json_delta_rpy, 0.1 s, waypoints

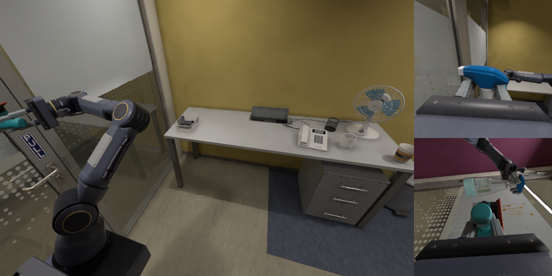R 353 -295 1348, 37 93 0, 0 -1 100, 30. L 385 -94 1506, 21 -98 -1, -97 -21 -11, 47. Base. Camera -454 -57 1607, 30 -76 -58, -94 -33 -6

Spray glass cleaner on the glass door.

{"right": {"position": {"x": -0.5, "y": 0.6, "z": 0.4}, "rotation": {"roll": 0.1, "pitch": 0.1, "yaw": -0.4}, "grip": 0.00}, "left": {"position": {"x": 0.0, "y": 0.0, "z": -55.0}, "rotation": {"roll": -0.5, "pitch": -0.2, "yaw": -0.3}, "grip": 0.52}, "base": {"forward": 0.0, "left": 0.3, "turn_left": 0.0}}
